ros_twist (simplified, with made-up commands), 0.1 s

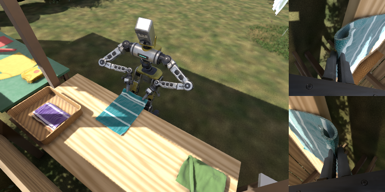R 318 -42 841, 68 32 -66, -70 2 -72, 5. L 323 150 841, 68 -32 -66, 69 -2 72, 5. Base. Camera 1137 570 1936, -59 -30 -75, -51 86 6

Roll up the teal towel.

right_twist: {linear: {x: 0.035, y: -0.002, z: 0.040}, angular: {x: 0.00, y: 0.56, z: -0.01}}
right_gripper: {position: 0.005}
left_twist: {linear: {x: 0.039, y: -0.001, z: 0.041}, angular: {x: 0.01, y: 0.56, z: -0.04}}
left_gripper: {position: 0.005}
cmd_vel: {linear: {x: 0.000, y: 0.000}, angular: {z: 0.00}}
